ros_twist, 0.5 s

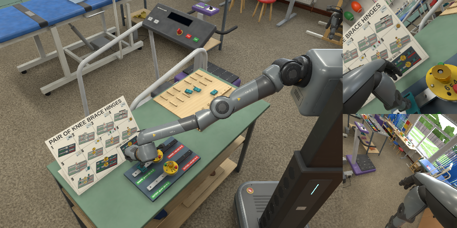R 472 -161 474, 0 0 -100, 94 -34 0, 96, tips 17 -13 122, 29 106 123, 6 107 125, -18 107 121. L -36 842 62, 5 6 -100, -69 -71 -8, 63, tips 17 -6 124, 27 -86 125, 6 -86 125, -13 -40 66. Base. Camera -824 679 1142, 72 -1 -70, -1 -100 0

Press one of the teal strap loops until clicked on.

right_twist: {linear: {x: 0.000, y: -0.004, z: -0.001}, angular: {x: 0.00, y: 0.00, z: 0.00}}
right_gripper: {position: 0.096}
right_thumb: {thumb_x: 0.000, thumb_y: 0.000, thumb_z: 0.000}
right_index: {index_x: 0.000, index_y: 0.000, index_z: 0.000}
right_middle: {middle_x: 0.000, middle_y: 0.000, middle_z: 0.000}
right_ring: {ring_x: 0.000, ring_y: 0.000, ring_z: 0.000}
left_twist: {linear: {x: -0.001, y: -0.004, z: -0.002}, angular: {x: 0.01, y: -0.01, z: 0.01}}
left_gripper: {position: 0.058}
left_thumb: {thumb_x: 0.000, thumb_y: -0.002, thumb_z: 0.000}
left_index: {index_x: 0.000, index_y: 0.000, index_z: 0.000}
left_middle: {middle_x: 0.000, middle_y: 0.000, middle_z: 0.000}
left_ring: {ring_x: 0.000, ring_y: 0.000, ring_z: 0.000}
cmd_vel: {linear: {x: 0.000, y: 0.000}, angular: {z: 0.000}}
